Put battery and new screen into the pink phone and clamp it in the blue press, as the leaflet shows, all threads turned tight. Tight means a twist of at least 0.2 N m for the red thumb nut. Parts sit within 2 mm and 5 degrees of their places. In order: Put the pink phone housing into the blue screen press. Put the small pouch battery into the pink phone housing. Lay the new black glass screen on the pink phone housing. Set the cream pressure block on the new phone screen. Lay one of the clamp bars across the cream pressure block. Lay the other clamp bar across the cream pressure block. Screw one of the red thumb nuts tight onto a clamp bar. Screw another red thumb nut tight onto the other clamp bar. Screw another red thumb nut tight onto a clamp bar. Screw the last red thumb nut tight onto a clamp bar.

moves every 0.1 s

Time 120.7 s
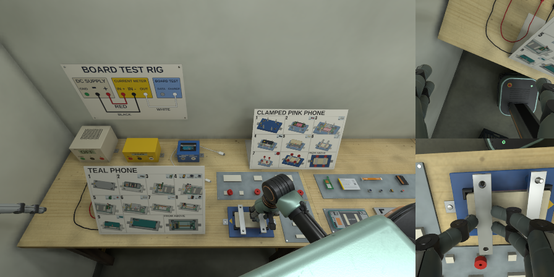C551 R558694314500600500400500499015t500483645i512515646m488515646e592628242 L374634290494598516594500534126t500575645i512426647m488426647e386605207 E480549

R501503500501500501500
R501505500
R501506499
R500506499
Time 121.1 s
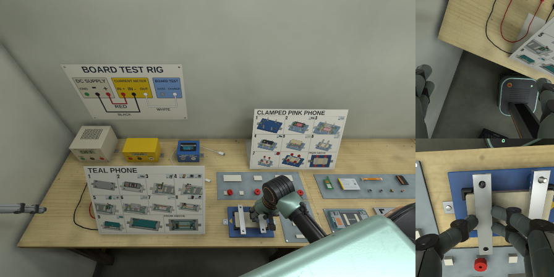C551 R558697314499600500400499499015t500483645i512515646m488515646e591628242 L374634290494598516594500534126t500575645i512426647m488426647e386605207 E480549

R500506499
R501506499
R501506499
hold
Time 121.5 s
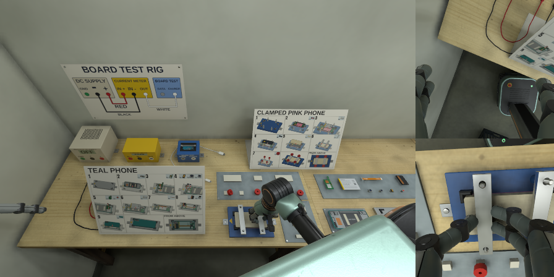C551 R558699314499600500400499499015t500483645i512515646m488515646e590629242 L374634290494598516594500534126t500575645i512426647m488426647e386605207 E480549

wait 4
R501500500
hold
hold
hold
Rt500506498i500495498m500495498
Rt500500501i500499500m500499500
